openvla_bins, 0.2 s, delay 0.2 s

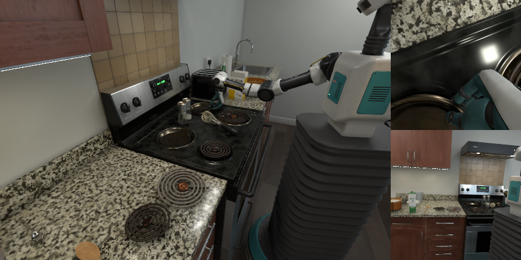R 113 -166 1427, -68 65 33, 73 55 41, 0, tips 15 38 125, 21 52 126, 3 51 126, -13 47 122, -28 49 109. Base. Camera 1494, -1 -87 -49

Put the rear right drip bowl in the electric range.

131 126 127 128 128 128 28 128 124 129 127 133 128 128 135 128 128 135 129 128 133 128 128 128 128
